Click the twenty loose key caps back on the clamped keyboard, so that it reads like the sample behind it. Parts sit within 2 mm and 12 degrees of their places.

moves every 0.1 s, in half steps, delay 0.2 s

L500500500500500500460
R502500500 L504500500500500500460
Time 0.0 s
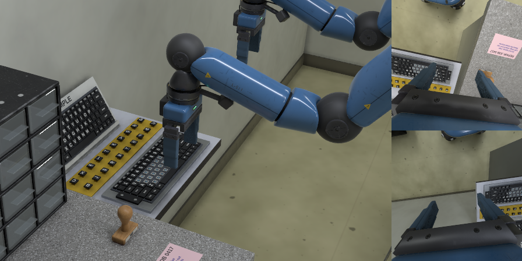C531 R541685651500600500462500407094e612650624 L498690537500600500462500408094e573653518

R504502500 L510502501500500500460
R510506501 L520508503
R516508503 L530512504500500500460
R522510505 L542516505500500500460
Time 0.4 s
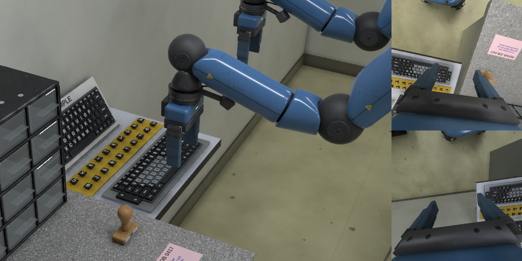C531 R541686651500600500462500407094e613651624 L499691537500600500462500408076e574653518

R526516504 L553520507500500500471
R530518504 L561524508
R534520506 L569526510
R537522508 L575530509
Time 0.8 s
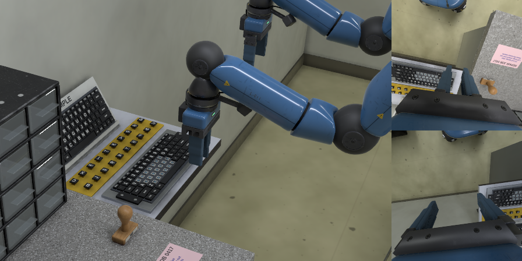C531 R546689652500600500462500407094e616653624 L509695539500600500462500408025e582658517

R539524508 L577532509
R539524508 L579532511
R539526508 L581532511
R536524506 L579532509
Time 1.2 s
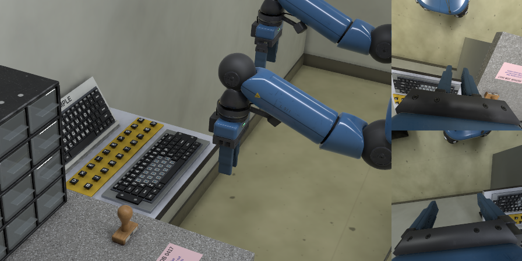C531 R554694653500600500462500407094e624658623 L526702541500600500462500408025e596665515

R536522506 L575530509
R534522506 L567528510
R530520506 L561524508
R524516504 L553520507
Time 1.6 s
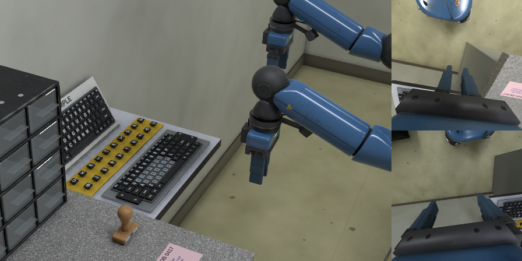C531 R563699655500600500462500407094e631661621 L543709543500600500462500408025e612668511

R520512503 L542518505
R514510503 L530514504
R508506501 L518508503
R504504500 L510504501
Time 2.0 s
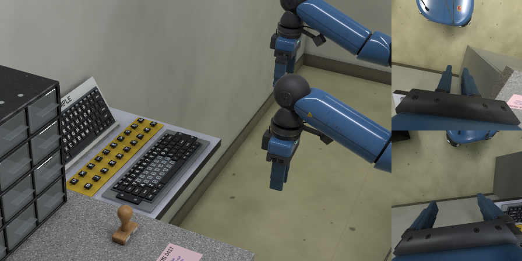C531 R568703656500600500462500407094e636664620 L554713545500600500462500408025e622669506

R502502500
hold
L500498500500498500500
hold
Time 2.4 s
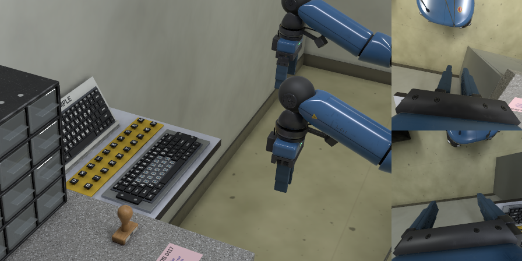C531 R569703656500600500462500407094e637664619 L556714545500600500462500408025e624669505

hold
B501500500
B504500500
B508500499
B512500499
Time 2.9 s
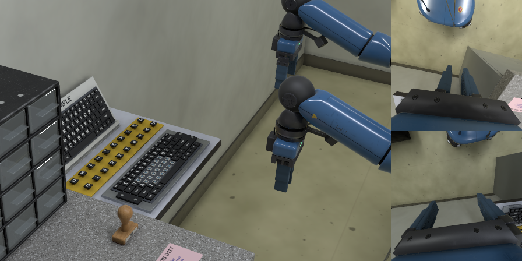C531 R569703656500600500462500407094e637664620 L556714545500600500463500407025e624669505

B515500499
B518500499
B522500498
B525499498
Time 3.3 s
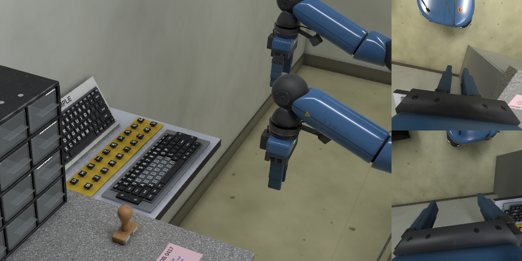C531 R565703658500600500462500407094e633664621 L552714547500600500463500407025e619669507

B527499498
B530500498
B532500497
B534500497
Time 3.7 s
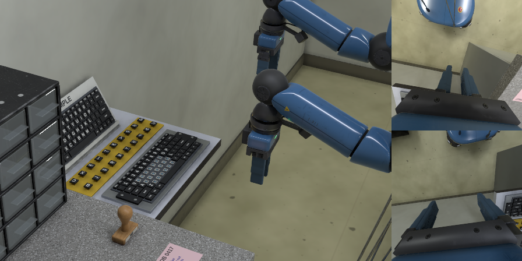C531 R555703663500600500462500408094e623664626 L542714552500600500462500408025e609669512

B535500498
B537500498
B537499497
L500500500 B537499497
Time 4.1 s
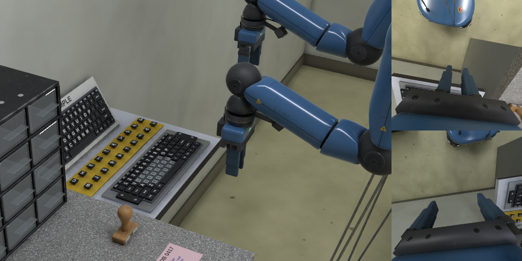C531 R542703669500600500461500408094e610664632 L528714559500600500461500408025e595669518

B537499497
B537500497
B537500497
B536500497
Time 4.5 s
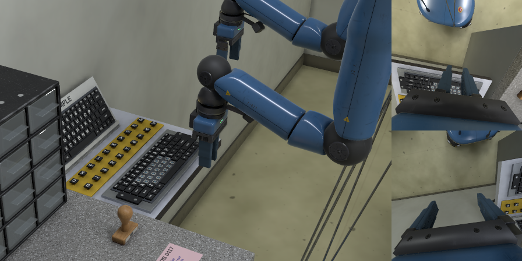C531 R528703677500600500460500408094e595664639 L512714567500600500460500408025e579669525

B534499497
B531500498
B529500498
B527500498
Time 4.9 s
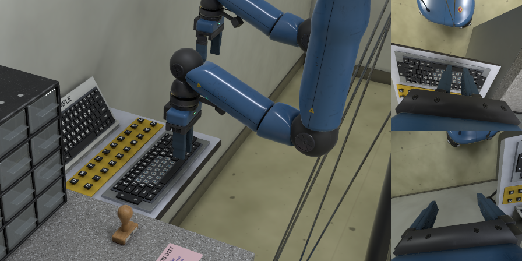C531 R514703685500600500459500409094e581664646 L497714574500600500460500409025e564669532

B525499498
B521500499
B518500499
R502498500 B515500499
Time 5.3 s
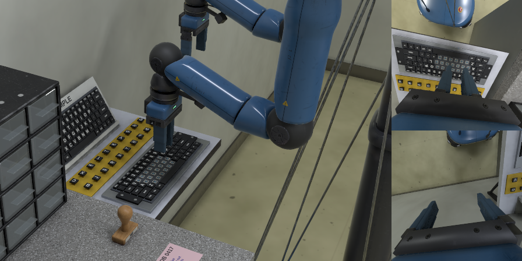C531 R503703690500600500459500409094e570664651 L486714580500600500459500409025e552669538

B511500499
B507500499
hold
hold
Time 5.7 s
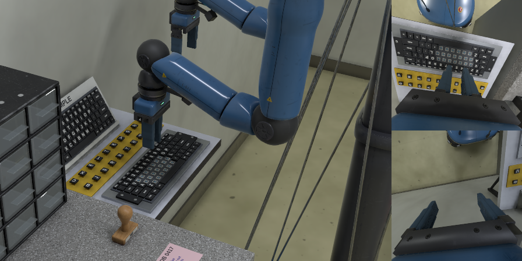C531 R497704694500600500458500409094e564664654 L480714583500600500459500409025e546669540

L500500498
L490506493
L477514487
L461524481
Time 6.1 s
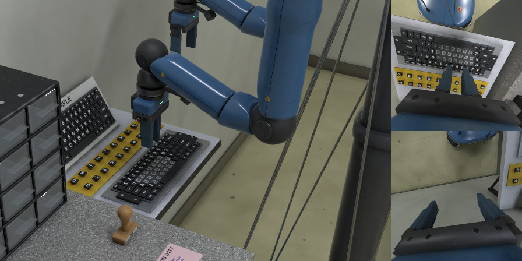C531 R497703694500600500458500409094e564664654 L479714584500600500459500409025e545669541

L444532472
L429538462
L419542457
L415538453500502502500
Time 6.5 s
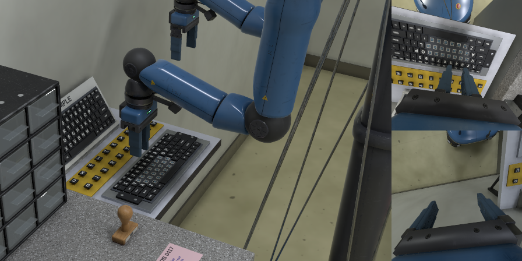C531 R497703694500600500458500409094e564664654 L471719579500600500459500409025e541669543

L415532453
L427522461
L444514470
L465506482
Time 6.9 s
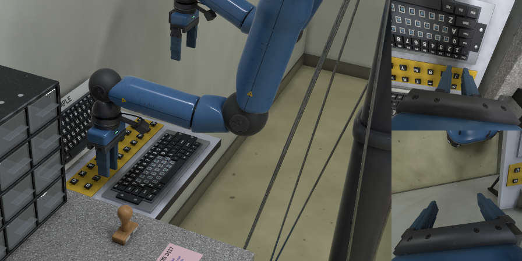C531 R497703694500600500458500409094e564664654 L452728569500600500458500409025e529668546

L483500491
L496498496
hold
hold
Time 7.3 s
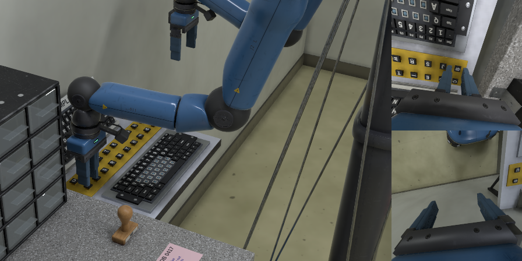C531 R497703694500600500458500409094e564664654 L444730565500600500458500409025e522666546

hold
L502512500
L502524498
L502518498
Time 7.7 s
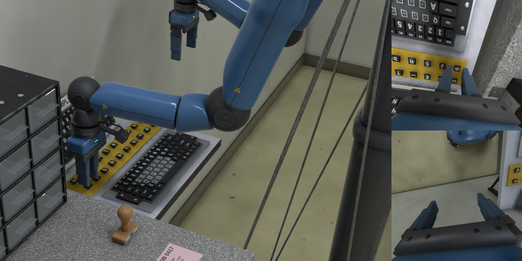C531 R497703694500600500458500409094e564664654 L444730564500600500458500409025e522666546

L502506498
hold
L500500500500500500489
hold
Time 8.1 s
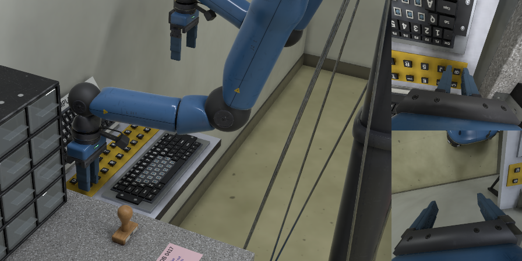C531 R497703694500600500458500409094e564664654 L444733564500600500458500409025e522666546

hold
L500500500
hold
hold
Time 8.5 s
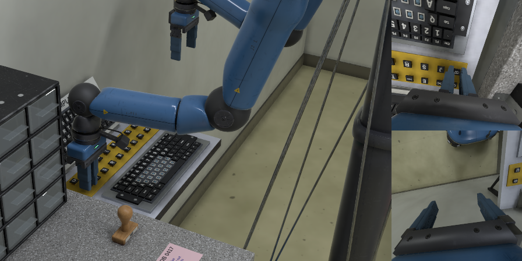C531 R497703694500600500458500409094e564664654 L444733564500600500458500409016e522666546

L500498500
L502492500
L506484502500494500500
L527482512500470500500
L552484523500444500500
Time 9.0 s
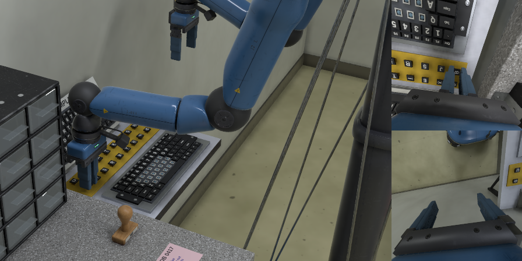C531 R497703694500600500458500409094e564664654 L444732564500600500458500409016e522666546

L574486533500428500500
L587488538502418500500
L591494540502412500500
L591498542500412498500
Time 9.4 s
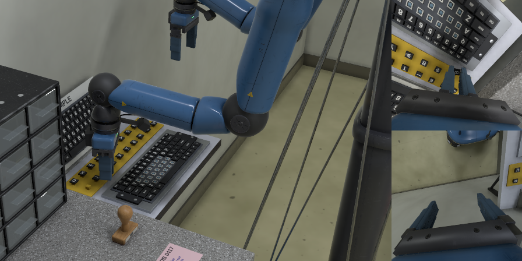C531 R497703694500600500458500409094e564664654 L457729570499600500502500400016e531668545

L591502542502412498500
L589506538502414500500
L576510533502422500500
L560510526502434498500
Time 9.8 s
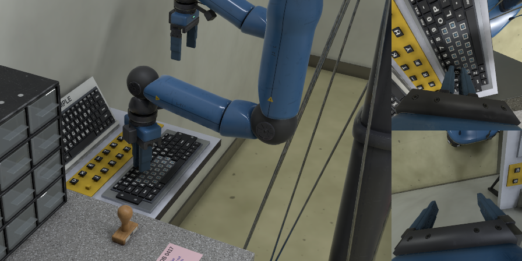C531 R497703694500600500458500409094e564664654 L477729579499600500564500423016e546669541

L537508518500456498500
L519506509500478500500
L506504504
hold
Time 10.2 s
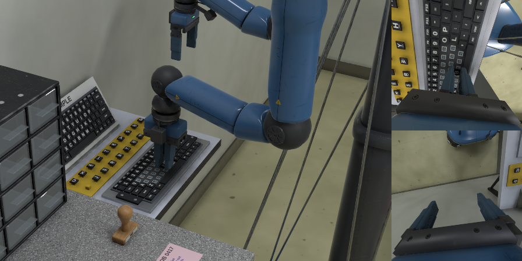C531 R497703694500600500458500409094e564664654 L489730584499600500590500456016e552669536

hold
hold
L500506500
L500510500
L500508500
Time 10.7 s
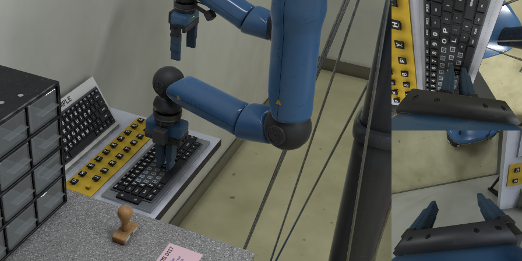C531 R497703694500600500458500409094e564664654 L489731584499600500591501458016e552669535

L500506500500500500509
hold
hold
hold
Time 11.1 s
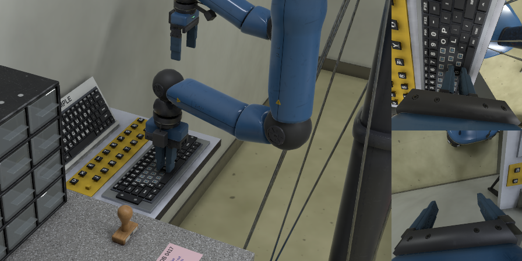C531 R497703694500600500458500409094e564664654 L489733584500600500591500458016e552669535

L500498500
L498494500
L494490502
L486494507
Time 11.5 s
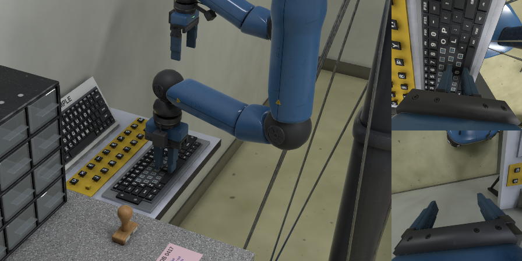C531 R497703694500600500458500409094e564664654 L489733585499600500591500458025e552669536

L479500509
L484508507
L496512502
L502508500
